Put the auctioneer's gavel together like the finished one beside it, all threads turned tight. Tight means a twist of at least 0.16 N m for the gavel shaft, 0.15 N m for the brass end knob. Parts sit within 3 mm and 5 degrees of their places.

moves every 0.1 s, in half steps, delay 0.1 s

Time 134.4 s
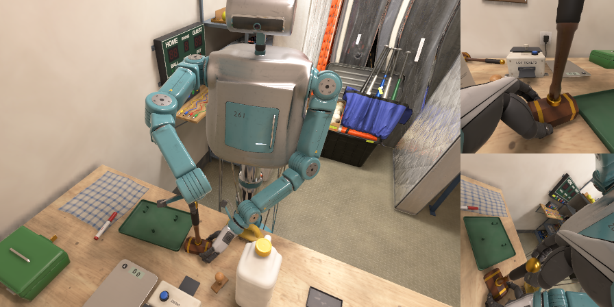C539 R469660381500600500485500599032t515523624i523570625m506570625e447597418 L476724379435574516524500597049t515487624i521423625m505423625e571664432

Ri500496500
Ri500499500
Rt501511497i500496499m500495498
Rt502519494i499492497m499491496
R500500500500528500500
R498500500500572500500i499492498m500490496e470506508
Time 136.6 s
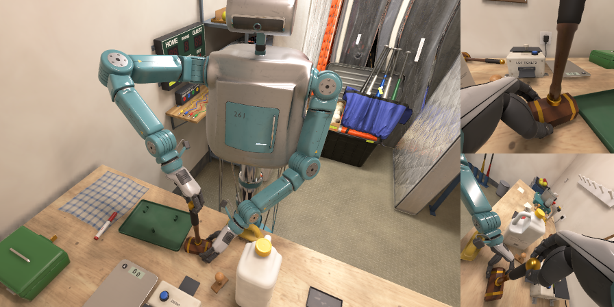C539 R469660381499600500565500424022t515529624i524566625m507566625e410575444 L476724379435574516524500597049t516487624i521423625m505423625e571664432

R498500500500548500500e479550510
R498500500500568502500t501507498i499496499e493556496
R498500498500594502500t501507498m500495498
R498500498498608500500i499497499
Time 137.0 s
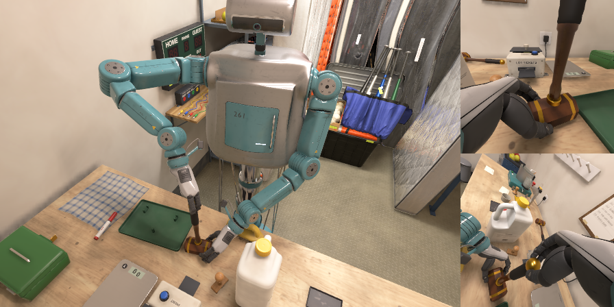C539 R469660382500600501530501404022t515529624i524566625m507566625e407585445 L476724379435574516524500597049t516487624i521423625m505423625e571664432

R498500498498612500500e556518441
R498500500500612500500t500509498i499496499
R500500500500612502500t501510498m499494499e580510436
R500500500500612502500t501511497i499495499m499494498e580508444
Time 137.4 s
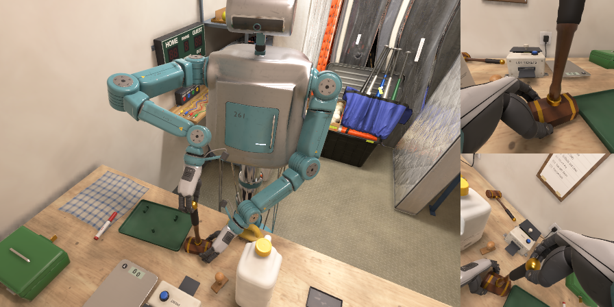C539 R469661381501600500460500408023t515528624i524566625m507566625e417591433 L476724379435574516524500597049t516487624i521423625m505423625e571664432

R500498500500610502500e580508452
R500500500502610500500t501510497i500496499m500495498e578490460
R500498500502610500500e572490469
R500498500500610502500t500509498i500497499e565496475
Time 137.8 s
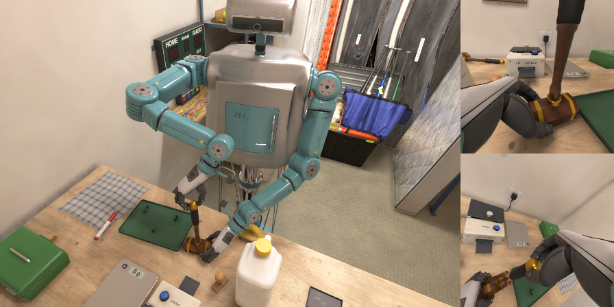C539 R469661382501600500403501478022t515528624i523565625m506565625e434591422 L476724379435574516524500597049t516487624i521423625m505423625e571664432

R500500500500606502500t500508498m500496498e560486480
R500498498500572500500t500503500i500499500m500498500e537484490
R500498498500530500500t501500500i500501500m500501500
Rt501499500i500501500
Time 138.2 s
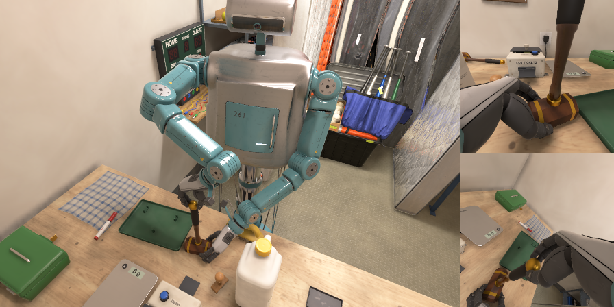C539 R470661381500600500412500547023t514528624i524566625m506566625e446589418 L476724379435574516524500597049t516487624i521423625m505423625e571664432

Rt501498500i500502500m500501500
Rt500498500i500502500m500502500 L502504500
Rt500497500i500503500m500503500
Rt500498500
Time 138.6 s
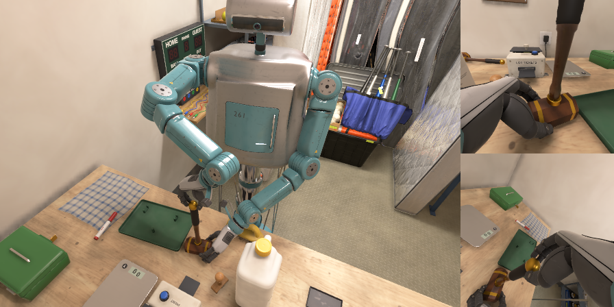C539 R470660382500600500413500550028t515525624i524568625m506568626e447589418 L476724379435574516524500597049t516487624i521423625m505423625e571664432

hold
hold
R498500500500498500500
R498500500500464500500
R498500500498418500500e476468509
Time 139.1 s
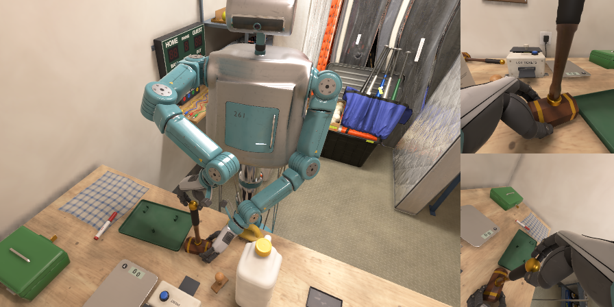C539 R469660382500600500413500549031t515524624i524570625m506570626e446589418 L476724379435574516524500597049t516487624i521423625m505423625e571664432

R498500500500394500500
R498500502500390500500
R498500500500392500500e447462527
R498500500500392500500
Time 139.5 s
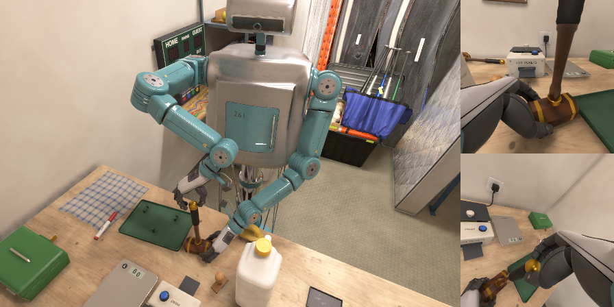C539 R469660381500600500402500481031t515524624i524570625m506570626e439582421 L476724379435574516524500597049t516487624i521423625m505423625e571664432

R500500500500390500500e434470541
R498500500500390498500
R498500500502390498500
R498500500500392500500e419510562
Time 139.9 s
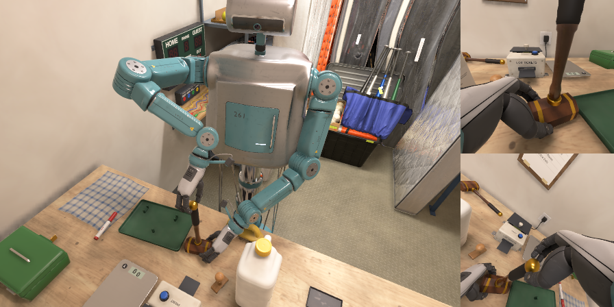C539 R469660381500600500448500415032t515523624i524570625m506570626e425576430 L476724379435574516524500597049t516487624i521423625m505423625e571664432

R498500498500394500500e423524563
R498502500502396498500
R497500495500416498500
R499498494498446498500
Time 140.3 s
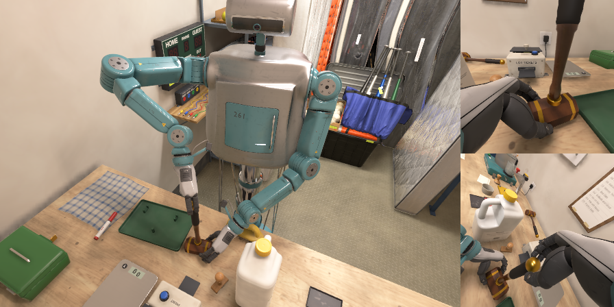C539 R469661382499600501526501403032t515523624i524570625m506570626e410577442 L476724379435574516524500597049t516487624i521423625m505423625e571664432

R501500496500462498500e518466494
R498502498500466500500
R498500498500468500500e518474492
R498500498500468500500
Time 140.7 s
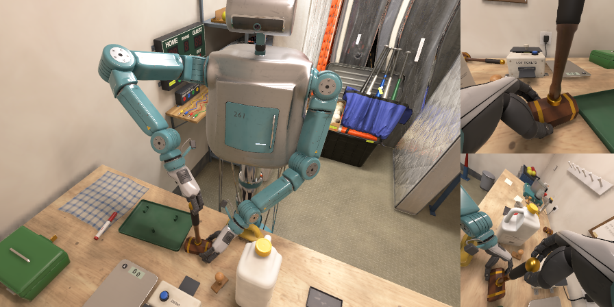C539 R469660381500600500557500418032t515523624i524570625m506570626e413570442 L476724379435574516524500597049t516487624i521423625m505423625e571664432

R501500496498464500500
R500500498500452500500e455590517
R498500500502442500500
R498500502500438500500
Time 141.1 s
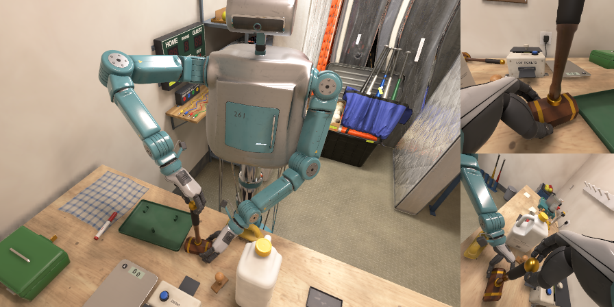C539 R469660381500600500578500437032t515523624i524570625m506570626e409579443 L476724379435574516524500597049t516487624i521423625m505423625e571664432

R502500500498424500500
R502502498500404500500e536552459
R502502498500392500500
R502500498500390500500e576524435
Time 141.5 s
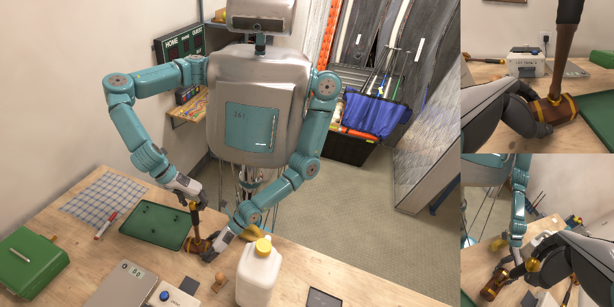C539 R469660381500600500599500490032t515523624i524570625m506570626e411593439 L476724379435574516524500597049t516487624i521423625m505423625e571664432

R502500500500388500500
R502502500500388502500e600506436
R502502500500388502500
R500500498497388503500
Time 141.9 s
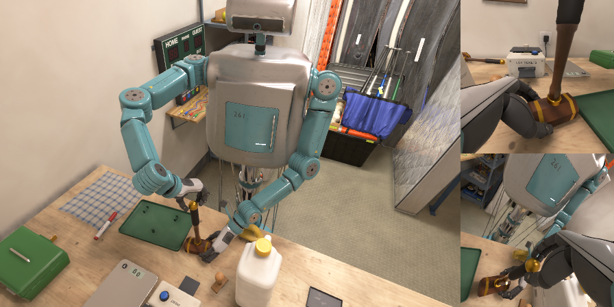C539 R469660381501600500581499558032t515523624i524570625m506570626e428598425 L476724379435574516524500597049t516487624i521423625m505423625e571664432

R500500500497390503500e581494469
R498500500499390504500
R498500500499418504500
R498500498499462504500
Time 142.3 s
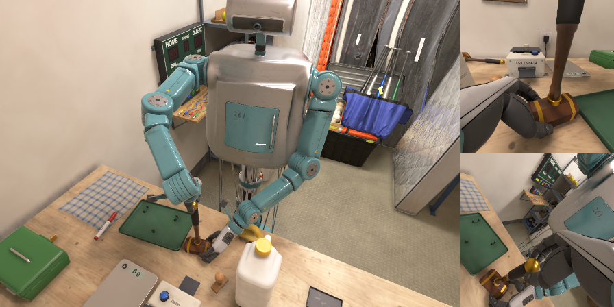C539 R470660381501600501502499600032t515523624i524570625m506570626e445598418 L476724379435574516524500597049t516487624i521423625m505423625e571664432

hold
hold
Rt500501500m500499500
Rt500505500i499495500m500495500
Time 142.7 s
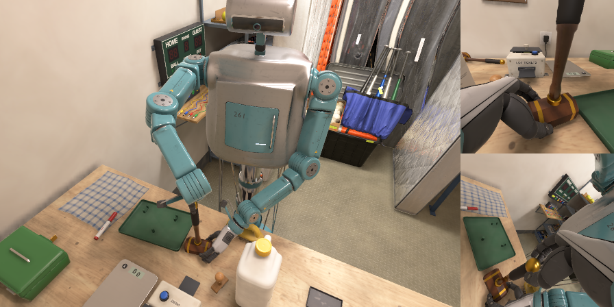C539 R469660381500600500486500599032t515523624i524570625m506570626e447597417 L476724379435574516524500597049t516487624i521423625m505423625e571664432

Rt500505500
Rt500502500i500498500m500499500
Rt500506498i500498499m500497498
Rt501514496i499494498m500493497
Rt501517495i499492498m499491497
R500500500500528500500t502517495i499492498m499491497e491494504
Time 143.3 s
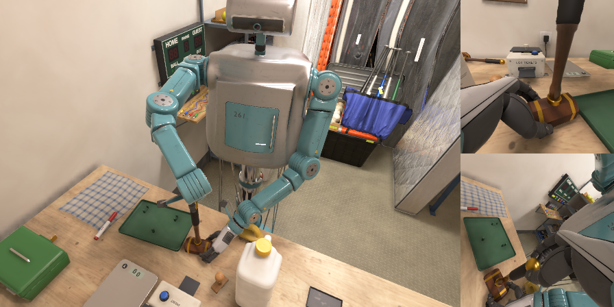C539 R469661381500600500486500599023t515529624i524567625m507566625e447597417 L476724379435574516524500597049t516487624i521423625m505423625e571664432

R498500500498572500500i499492498
R498500498498600500500t502517495i498491498m500492497
R497500497500608498500e424508528
R497500497500610498500t502515496m500493498
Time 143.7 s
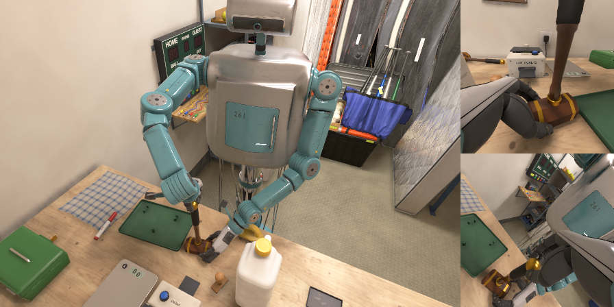C539 R470661381499600499520501598021t515529624i524566625m506565625e441598419 L476724379435574516524500597049t516487624i521423625m505423625e571664432

R498500500500610500500t502514496i499492498e403494548
R498500500500610500500t502513497i499493498m500494498
R498500500498610498500t502511497m500495498e408482564
R498500500498610500500t502510497i499494498
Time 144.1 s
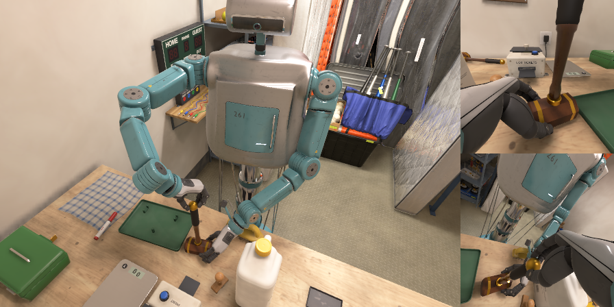C539 R469661381499600500585501552021t515529624i524566625m506565625e422597429 L476724379435574516524500597049t516487624i521423625m505423625e571664432

R498500502498610500500t502510498i499495499m500496499
R498500502498598498500t502509498e454458551 Le500502502
R498500500498576498500
R498500500500564500500
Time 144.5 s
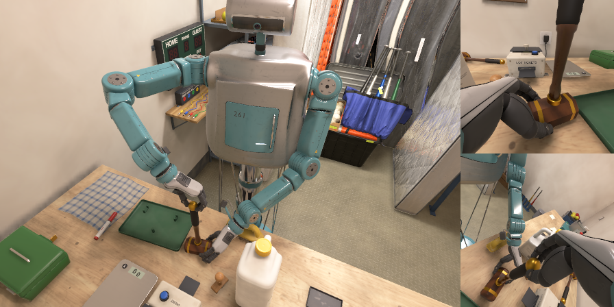C539 R469661381499600500594501466022t515529624i524567625m506565625e408590442 L476724379435574516524500597049t516487624i521423625m505423625e571664432

R498500500500558500500t501508498
R500500500500552500500t501507498e526426491
R500500502500546500500e524440493
R499500504500542500500m500497499e503482503
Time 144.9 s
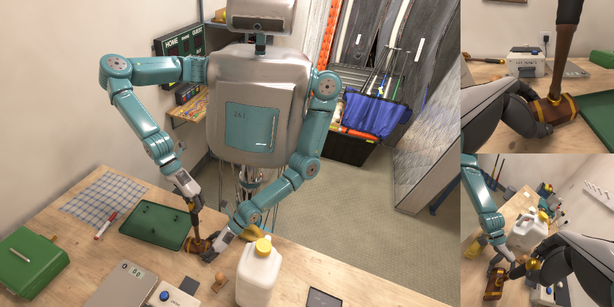C539 R469661381500600500571500430022t515529624i524567625m506565625e410576443 L476724379435574516524500597049t516487624i521423625m505423625e571664432

R500500502500542500500i500495499
R497500497500542500500
R498502498500558500500
R500500500500580500500
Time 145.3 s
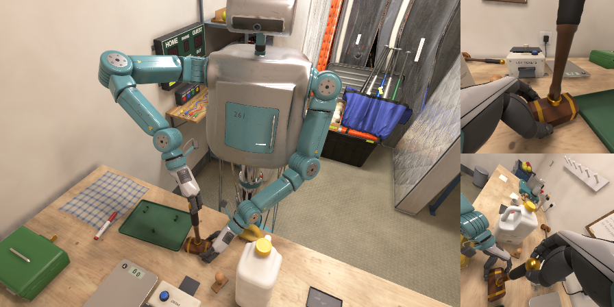C539 R469661382500600500546500411022t515529624i524567625m506565625e409577444 L476724379435574516524500597049t516487624i521423625m505423625e571664432

R498500498500598500500e524528466
R498500498500606500500
R500500500500610500500
R500500500500610502500e575514437
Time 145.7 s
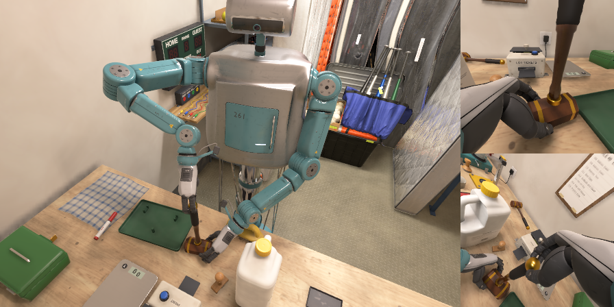C539 R469661382500600501480501402022t515529624i524567625m506565625e413584437 L476724379435574516524500597049t516487624i521423625m505423625e571665432

R500500500500610502500
R500500500500610502500
R500500500500590502500t501504499i499497499m500498499e559522466
R500500502500546502500t500501500i500499500m500499500
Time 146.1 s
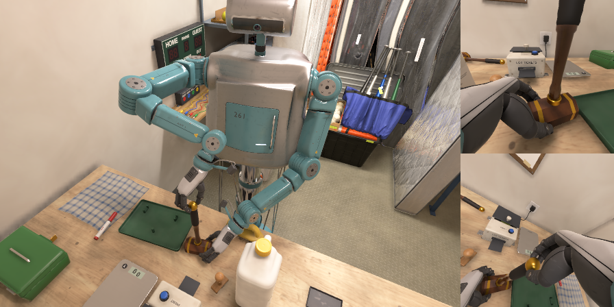C539 R469661381501600500415501448022t515529624i524566625m506565625e429589425 L476724379435574516524500597049t516487624i521423625m505423625e571665432

Rt501499500i500501500m500501500
Rt501499500i500502500m500502500
Rt501498500i500503500m500503500
Rt501498500i500504500m500504500
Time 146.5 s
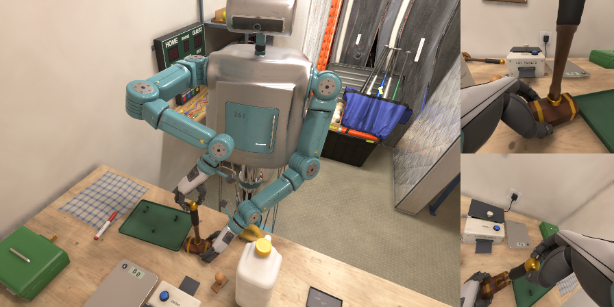C539 R469661382500600500406500466024t514527624i524567625m506566625e433590423 L476724379435574516524500597049t516487624i521423625m505423625e571664432

Rt501494500i500505500m500506500
Rm500505500
hold
R500500498t500499500
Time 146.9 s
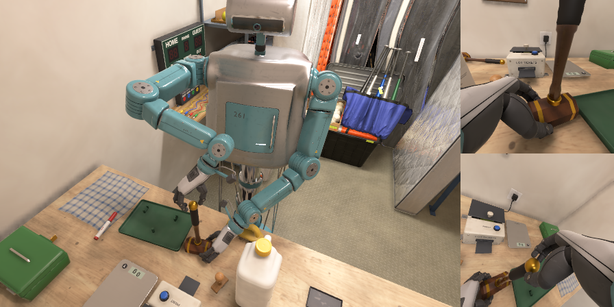C539 R469661382500600500406500466033t515523624i524572625m506571625e433590423 L476724379435574516524500597049t516487624i521423625m505423625e571664432

R498500498500480500500
R498500498500438500500
R498500500500408500500e437476537
R498500502500396498500i499500500
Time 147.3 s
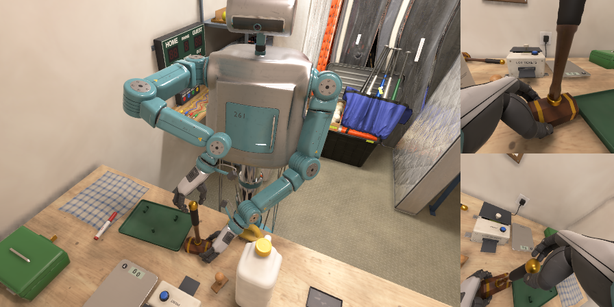C539 R469661381500600500415500447037t515521624i524573625m506573625e429589425 L476724379435574516524500597049t516487624i521423625m505423625e571664432

R498500500500394498500e426478557
R498500500500394500500
R500500500500394500500e440484560
R498500500500392498500
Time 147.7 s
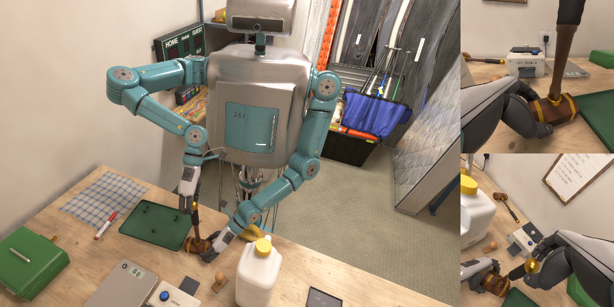C539 R469661381500600500477500403037t515521624i524573625m506573625e414584437 L476724379435574516524500597049t516487624i521423625m505423625e571664432

R498500498500404498500e476470534
R499498496500432498500
R501500496500452500500e513460497
R500502498500458500500
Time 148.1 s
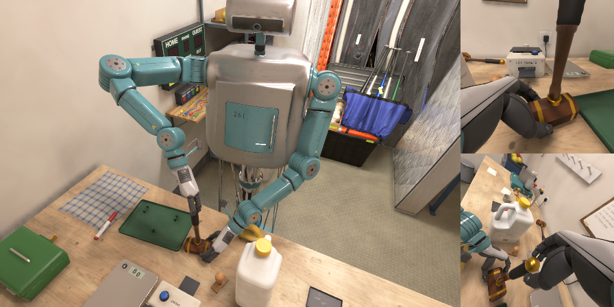C539 R469661382500600500544500410037t515521624i523573625m506573625e409578444 L476724379435574516524500597049t516487624i521423625m505423625e571664432

R498500498500460500500e516476491
R498498498500458500500e494518501
R500500498500452500500e474566509
R500500500500448500500e471588510
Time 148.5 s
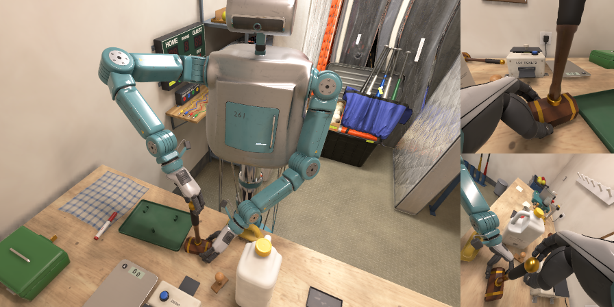C539 R469661381499600500566500425037t515521624i523573625m506573625e410575443 L476724379435574516524500597049t516487624i521423625m505423625e571664432

R500500500500448500500
R500500500500440500500e499576494
R500502500500420500500
R500502500500414498500
